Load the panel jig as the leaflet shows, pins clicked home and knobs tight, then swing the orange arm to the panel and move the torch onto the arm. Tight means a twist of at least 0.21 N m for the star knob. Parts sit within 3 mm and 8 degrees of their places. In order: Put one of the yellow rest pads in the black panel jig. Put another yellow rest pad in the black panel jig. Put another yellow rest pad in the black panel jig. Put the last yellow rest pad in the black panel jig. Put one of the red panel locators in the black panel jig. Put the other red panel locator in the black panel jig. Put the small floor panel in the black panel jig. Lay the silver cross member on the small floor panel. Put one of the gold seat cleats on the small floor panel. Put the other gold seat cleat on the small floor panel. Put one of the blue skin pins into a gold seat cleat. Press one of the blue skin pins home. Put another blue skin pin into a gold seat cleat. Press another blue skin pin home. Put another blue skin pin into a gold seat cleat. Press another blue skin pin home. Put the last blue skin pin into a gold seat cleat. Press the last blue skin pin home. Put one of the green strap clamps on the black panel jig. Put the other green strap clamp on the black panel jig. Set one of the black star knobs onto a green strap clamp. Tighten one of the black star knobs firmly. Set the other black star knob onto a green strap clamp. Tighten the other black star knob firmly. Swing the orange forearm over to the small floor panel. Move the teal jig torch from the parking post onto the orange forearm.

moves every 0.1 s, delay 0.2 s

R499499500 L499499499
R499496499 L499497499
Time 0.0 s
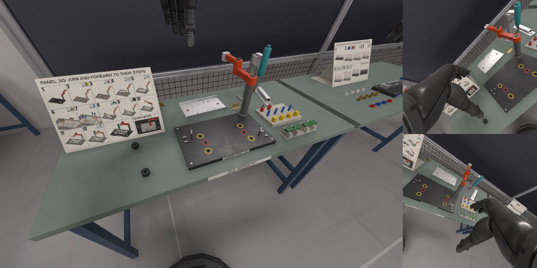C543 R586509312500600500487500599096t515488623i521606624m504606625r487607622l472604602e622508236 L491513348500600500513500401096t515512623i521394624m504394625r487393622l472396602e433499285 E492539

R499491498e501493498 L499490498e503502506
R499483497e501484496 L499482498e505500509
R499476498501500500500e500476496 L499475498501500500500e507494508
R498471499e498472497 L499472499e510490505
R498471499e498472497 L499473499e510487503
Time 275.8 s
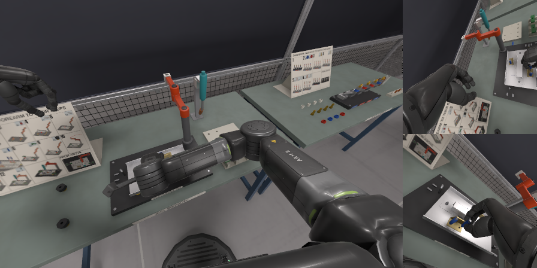C547 R453625318497600508460491591003t515538624i524558625m506555625r490543556l478542551e540578320 L392559331500600500455500411013t515467625i524440626m506439625r490460566l478461560e365559253 E491547

R503500497501500504500
R503502497501500504500
R503503498
R502504499500500501500
R501504499
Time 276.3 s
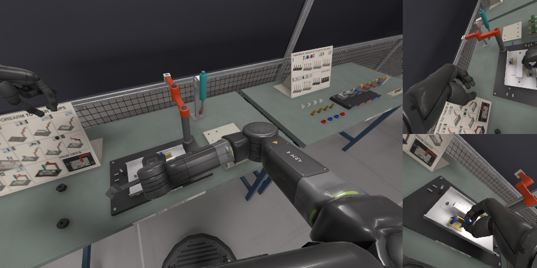C547 R453626317493599509460489591003t515538624i524558625m506555625r490543556l478542551e541579319 L392559331500600500455500411013t515467625i524440626m506439625r490460566l478461560e365559253 E491547

R501504499
R501504499
R501504499
R501504499
R501503500
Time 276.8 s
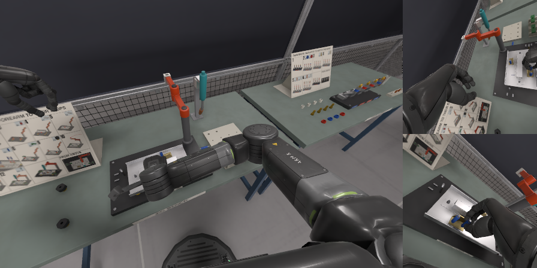C547 R453628317492599509460489591003t515538624i524558625m506555625r490543556l478542551e542581319 L392559331500600500455500411013t515467625i524440626m506439625r490460566l478461560e365559253 E491547

R501503500
R501503499
R501499499i498495498
Rt501509497
hold
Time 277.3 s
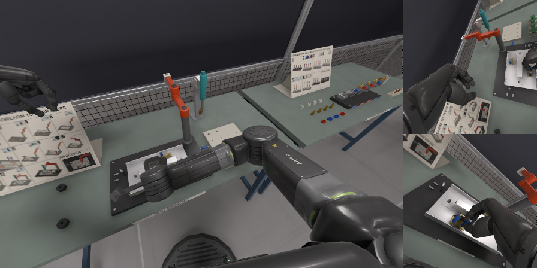C547 R453630317492599509460488591003t515539624i524558625m506555625r490543556l478542551e542582318 L392559331500600500455500411013t515467625i524440626m506439625r490460566l478461560e365559253 E491547

Ri499494498
hold
hold
Rt501508498
Rt500503499i500498499m500499499
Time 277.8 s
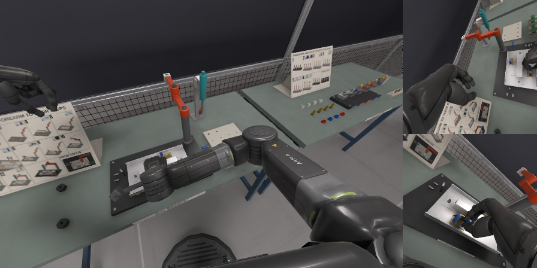C547 R453630317492599509460489591003t515539624i523558625m506555625r490543556l478542551e542582318 L392559331500600500455500410013t515467625i524440626m506439625r490460566l478461560e365559253 E491547

Rt500499500i500501500m500501500
hold
Rt500499500i500502500m500502500
Rt500498500i500503500m500503500
Rt500496500i500505500m500505500
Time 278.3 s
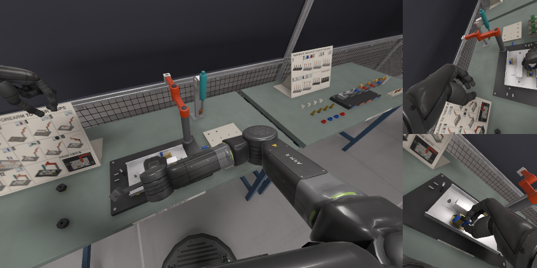C547 R453630317492599509460489591006t515537625i524559625m506556625r490543556l478542551e542582318 L392559331500600500455500411013t515467625i524440626m506439625r490460566l478461560e365559253 E491547

Rt500493500i500508500m500508500r500498504l501498502
Ri500509501m500506500r500499504l501497503
Ri500509501m500503500r500498507l500498505
Ri501509501
R501496501i501509502r500500504l500500503
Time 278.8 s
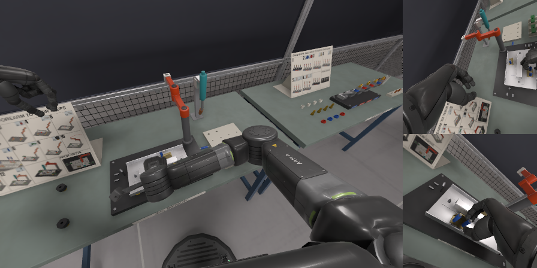C547 R453630317492599509460489591019t515530625i523563624m506564625r490541559l479539554e542582319 L392559331500600500455500411013t515467625i524440626m506439625r490460566l478461560e365559253 E491547

R501491501r500500502
R501484500i501503501r500500502l501500502
R501479499i500495500
R498483505i500493499l500500502
R494490514r500500501l500500501
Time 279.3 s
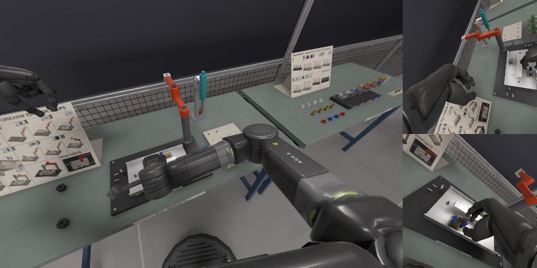C547 R453626317492599509461488591023t515529624i524571626m506564625r490540565l479539558e542581319 L392559331500600500455500411013t515467625i524440626m506439625r490460566l478461560e365559253 E491547

R494496514
Ri500499500
hold
hold
hold
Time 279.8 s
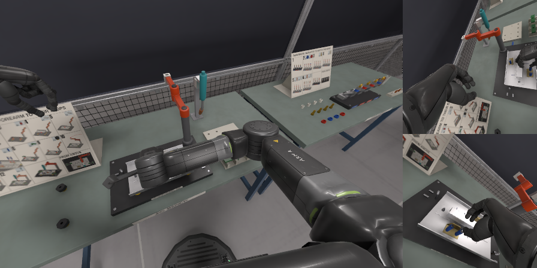C547 R451622322492599509460489591020t515529625i524565625m506564625r490540566l478539559e541578320 L392559331500600500455500410013t515467625i524440626m506439625r490460566l478461560e365559253 E491547

hold
hold
R502502499
R502505499
R502506499
R502505499e499500500
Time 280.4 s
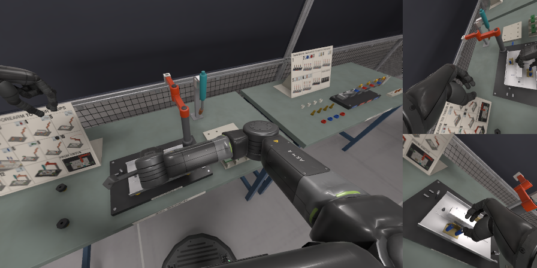C547 R451622322492599509460489591020t515529625i524565625m506564625r490540566l478539559e541579320 L392559331500600500455500411013t515467625i524440626m506439625r490460566l478461560e365559253 E491547

R502506498e499500500
R502509498
R502511499
R502511499t500495501
R502511500t500494502
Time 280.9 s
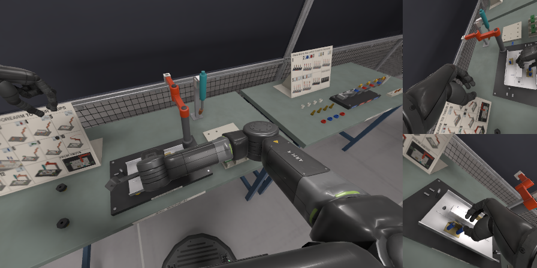C547 R451624322492599509460488591016t515533623i524565625m506564625r490540566l478539559e541579320 L392558331500600500455500411013t515467625i524440626m506439625r490460566l478461560e365559254 E491547

R502511500t501492502
Rt501491503
Rt501490503
R502507501t501489503
R501502502t501488503
R501497502t501487503
R501493501t501489502
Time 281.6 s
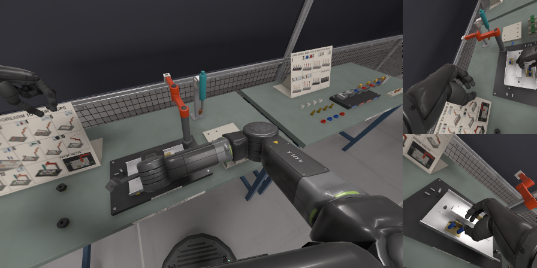C547 R451625322492599509460488591015t515534623i524565625m506564625r490540566l478539559e541579320 L392558331500600500455500411013t515467625i524440626m506439625r490460566l478461560e365559254 E491547

R501493499
Rt500502500
Rt500507499
Rt499507499
hold
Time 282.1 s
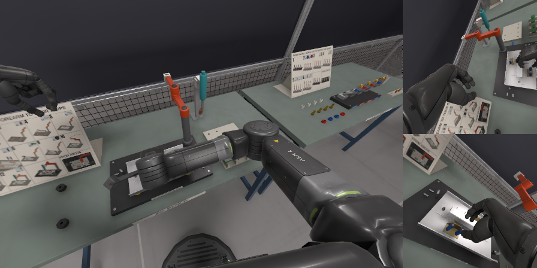C547 R452623322492599509460489591028t516522626i524565625m506564625r490540566l478539559e541578320 L392558331500600500455500411013t515467625i524440626m506439625r490460566l478461560e365559253 E491547

R501495500t500502499
R501488500
R501481499t500501500
R501477498e497487504
R501475499e496485504
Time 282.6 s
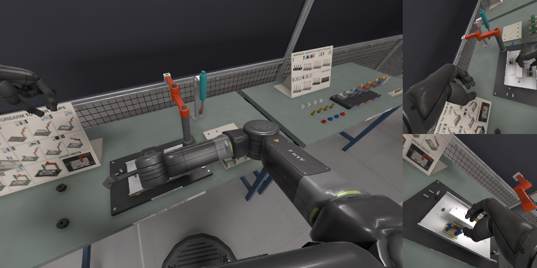C547 R451621322492599509461488591020t515529624i524564625m506564625r490540566l478539559e541577320 L392558331500600500455500411013t515467625i524440626m506439625r490460566l478461560e365559253 E491547

R502478499e497487503
R501484499
R501492499
hold
hold
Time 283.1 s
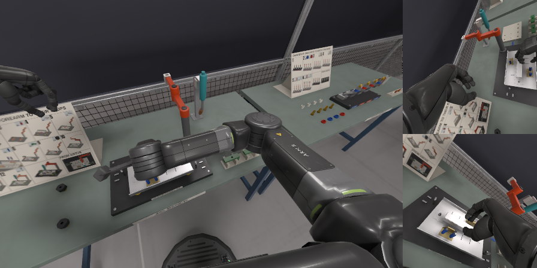C547 R451611322492599509460488591020t515529625i524564625m506564625r490540566l478539559e540572322 L392559331500600500455500410013t515467625i524440626m506439625r490460566l478461560e365559253 E491547

B501501505
B505506518
B510512536
B514517551
B515519558
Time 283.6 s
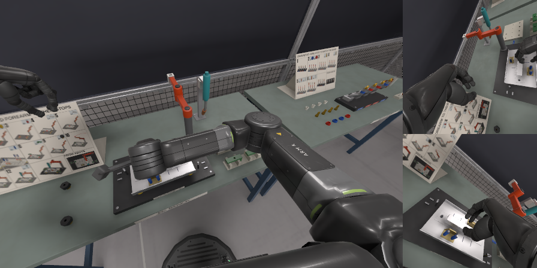C547 R451610322492599509461488591020t515529625i524564625m506564625r490540566l478539559e541572321 L392558331499600500455500411013t515467625i524440626m506439625r490460566l478461560e365559255 E491547

B515519560
B514517553
B511513540
B506507522
R504498499
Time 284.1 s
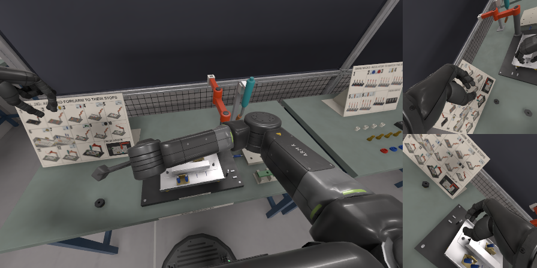C547 R452611321493599509460489591020t515529625i524564625m506564625r490540566l479539559e543572320 L392559331500600500455500410013t515467625i524440626m506439625r490460566l478461560e367559254 E491547

hold
hold
hold
hold
hold
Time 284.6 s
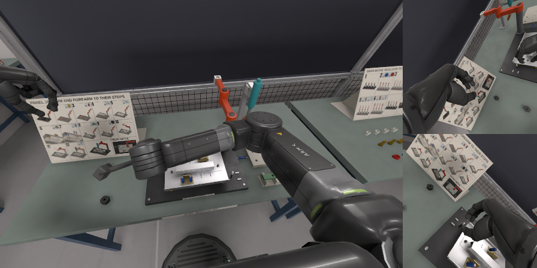C547 R451610322492599509461488591020t515529625i524564625m506564625r490540566l479539559e540572322 L392558331500600500455500411013t515467625i524440626m506439625r490460566l478461560e364559253 E491547

hold
hold
hold
hold
hold
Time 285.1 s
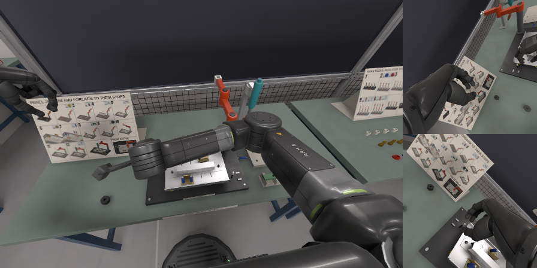C547 R452610322492599509460489591020t515529625i524564625m506564625r490540566l479539559e540572322 L392559331500600500455500410013t515467625i524440626m506439625r490460566l478461560e365559253 E491547

Rt500495501i500507502m500496497
Rt499482502i497521503m499484484
Rt500468500i494533500m499480468
Rt500465498i495532497m500486461
Rt501475496i494520495m501497470
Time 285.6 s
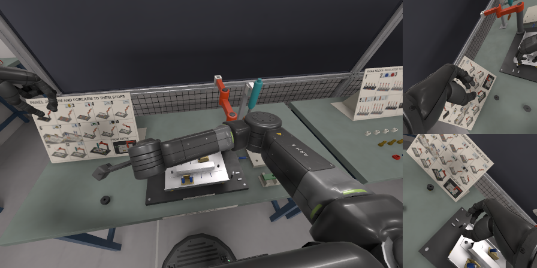C547 R451610322492599509460489591033t514518626i523579628m505553614r490540566l479539559e540572322 L392559331500600500455500411013t515467625i524440626m506439625r490460566l478461560e365559253 E491547

Ri496509497m501500484
Rt500497499m501500492
Rm500499496
hold
hold
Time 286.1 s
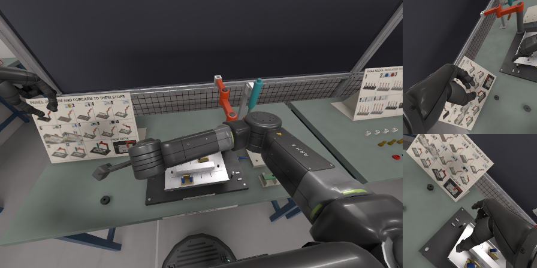C547 R451610322492599509460489591072t515488623i515606623m506544575r490540566l479539559e540572322 L392559331500600500455500411013t515467625i524440626m506439625r490460566l478461560e365559253 E491547

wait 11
R510500501501501499500t500508501i500491502
R520501503t500513501i500485502
R532503506501502498500t500515501i500484501
R541506508502503496500t500513500i500488500
R548508509502503495500t500513500i500488500e537497502
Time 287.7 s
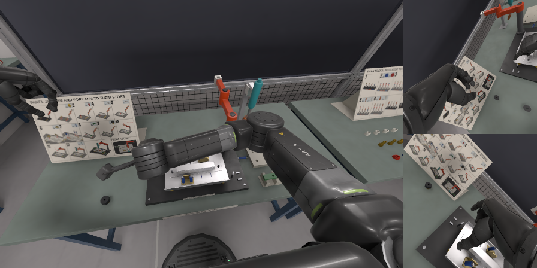C547 R455611322493599510461488591060t515496624i515597625m506544574r490540566l479539559e543572322 L392559331500600500455500410013t515467625i524440626m506439625r490460566l478461560e365559253 E491547

R552509509502503495500t500514500i500488500e541496500
R553508510502503495500t500513500i500488500e543495498
R552509510502503495500t500510500i500488500
R552508511502504495500t500509500i500495500
R552509510502504494500t500507500i500495500
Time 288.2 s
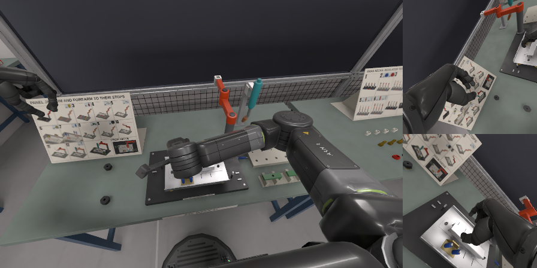C547 R479615327501599513465488593029t515517624i515577625m506544574r490540566l479539559e563571322 L392559331500600500455500411013t515467625i524440626m506439625r490460566l478461560e365559253 E491547

R553509510502504493500t500503500i500496500e541494488
R553510509502504493500t500500499i500498500e540493486
R552511508501504493500t500505499i500493499m500500499r500500499l500500499e540493484
R552514506501504494500t500501500i500497500m501500500r500499500l501500500e540496480
R549516508501505493500t500505500i500494499m500500499r500500499l500500499e534497481
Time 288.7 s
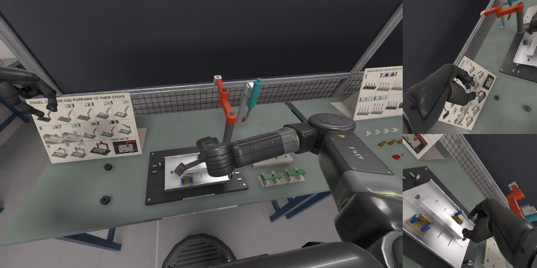C547 R505620333512598517470488595016t515525624i515568626m506544574r490540566l479539559e585569316 L392559331500600500455500411013t515467625i524440626m506439625r490460566l478461560e365559253 E491547

R546517512501506491500t500498500i500502500m500500501r500500501l500500501e525497485
R540516518500507488500t500498500
R536515524499509486500
R533515527498510485500
R532515527497509486500
